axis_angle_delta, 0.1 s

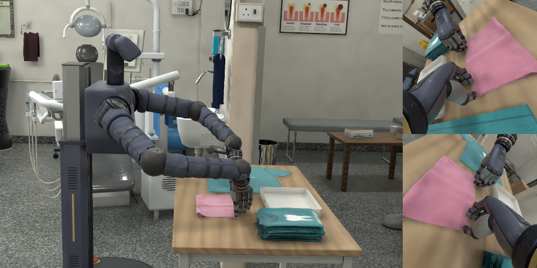R 548 -283 16, 1 0 -100, 17 99 0, 23, tips 15 28 125, 21 66 126, 4 66 125, -12 66 122, -28 68 109. L 550 -88 16, 0 -1 -100, -18 98 -1, 22, tips 15 -28 124, 21 -65 125, 4 -65 126, -12 -66 122, -27 -68 110. Base. Camera 377 -2135 705, 1 98 -21, 100 -1 3

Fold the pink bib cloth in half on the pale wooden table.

right position: -0.1 0.1 -0.2; rotation: 0.14 0.95 0.29 0.2; gripper: 2.2; thumb: 0.0 0.2 0.0; index: 0.0 -0.2 0.0; middle: 0.0 -0.2 0.0; ring: 0.0 -0.3 0.0; little: 0.0 -0.3 0.0
left position: 0.0 -0.1 -0.2; rotation: 0.40 0.78 -0.49 0.1; gripper: 2.1; thumb: 0.0 -0.2 0.0; index: 0.0 0.2 0.0; middle: 0.0 0.3 0.0; ring: 0.0 0.2 0.0; little: 0.0 0.3 0.0
base: 0.0 0.0 0.0
